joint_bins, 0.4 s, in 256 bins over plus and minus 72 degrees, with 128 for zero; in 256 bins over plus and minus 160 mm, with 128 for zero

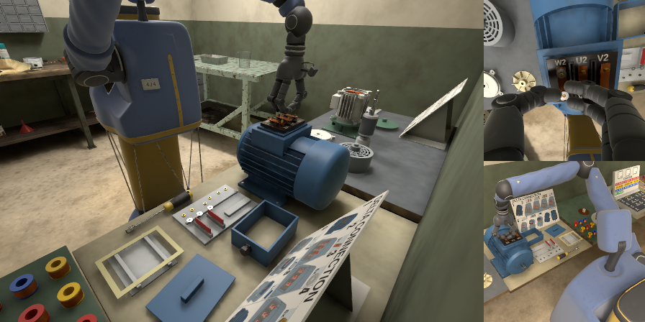R joints 127 0 -107 95 -69 36 -81, 659 213 270, -1 0 -100, -5 -100 0, 5, tips 0 -16 159, 15 9 159, -15 15 161. Torso joints 506. Camera 1155 -418 534, -65 57 -51, 65 76 2

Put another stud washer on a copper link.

127 128 128 128 128 127 129 0 128 128 128 128 128 128 128 128 128 128
